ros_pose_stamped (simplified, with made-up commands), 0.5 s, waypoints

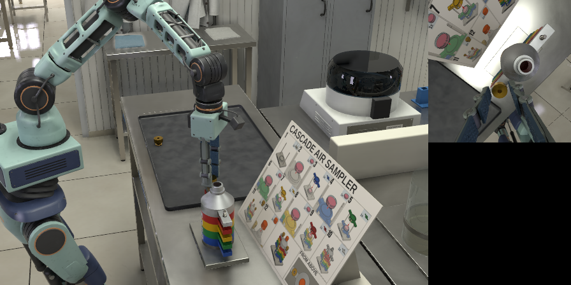R 288 -468 173, 1 1 -100, -84 -55 -1, 39. Base. Camera -412 -1474 910, 51 72 -47, 81 -58 -1
pose: {position: {x: 0.2876, y: -0.4681, z: 0.1728}, orientation: {x: -0.880, y: 0.475, z: -0.002, w: 0.005}}
gripper: {position: 0.0389}
base: {forward: 0.0000, left: 0.0000, turn_left: 0.000}

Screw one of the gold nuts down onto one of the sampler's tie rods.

pose: {position: {x: 0.2878, y: -0.4685, z: 0.1734}, orientation: {x: -0.968, y: 0.252, z: 0.000, w: 0.004}}
